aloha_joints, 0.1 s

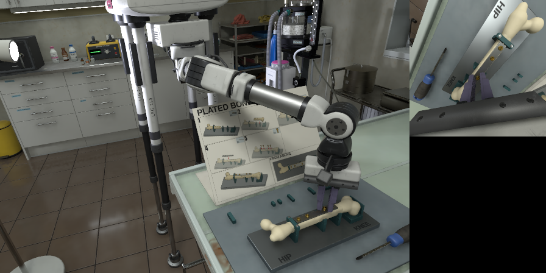R joints 20 102 -113 56 -67 79 76, 906 56 90, 0 -1 -100, -72 -69 1, 13. Torso joints 671. Base. Camera 1256 -398 552, -82 35 -45, 43 90 -7
[0.357, 1.772, -1.976, 0.971, -1.173, 1.371, 1.334, 0.11, 0.671, 0.000, 0.000, 0.000]

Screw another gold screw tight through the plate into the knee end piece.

[0.363, 1.751, -1.934, 0.966, -1.212, 1.395, 0.841, 0.11, 0.671, 0.000, 0.000, 0.000]
